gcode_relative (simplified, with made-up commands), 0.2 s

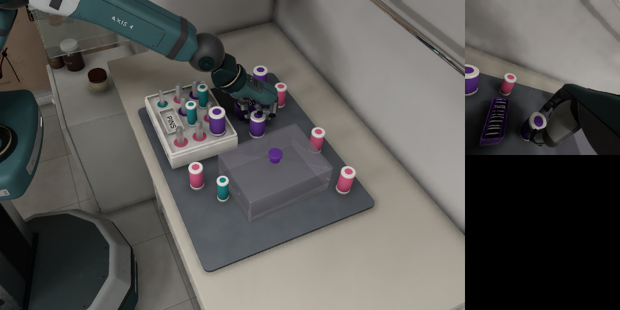R 688 -16 73, 4 15 -99, 96 -27 0, 20, tips 15 21 125, 15 69 126, 6 43 74. Base. Camera 498 -725 773, 12 64 -76, 99 -17 1

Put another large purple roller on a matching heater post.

G91 G1 X0.4 Y0.0 Z1.2 A0.0 B0.0 C0.0 S5.6
M100 (thumb) 0.1 3.4 -1.7
M100 (index) 0.8 -7.5 -1.3
M100 (middle) 0.0 -0.2 -2.3
